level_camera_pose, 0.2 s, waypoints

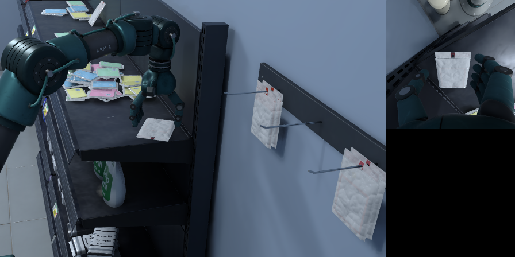R -58 591 1260, 0 100 0, -99 0 14, 94, tips 0 -58 145, 35 55 147, 12 55 147, -12 55 147, -35 55 147. Camera 643, 3 44 90, 100 -7 0
R486648565500600500401500514094t500500500i500500500m500500500r500500500l500500500

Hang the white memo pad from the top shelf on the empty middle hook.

R486648568500600500401500515094
